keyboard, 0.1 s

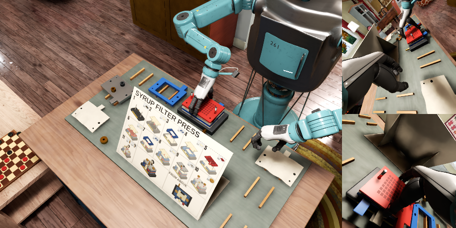R 100 925 757, 1 100 2, -67 2 -75, 93, tips 15 -10 124, 21 98 125, 4 98 125. L 297 847 507, 0 100 0, 94 0 -34, 34, tips 15 -22 124, 21 -71 125, 4 -72 125. Base. Camera 1012, -3 79 61, 100 3 0

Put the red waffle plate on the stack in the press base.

R> f2 s1 x15
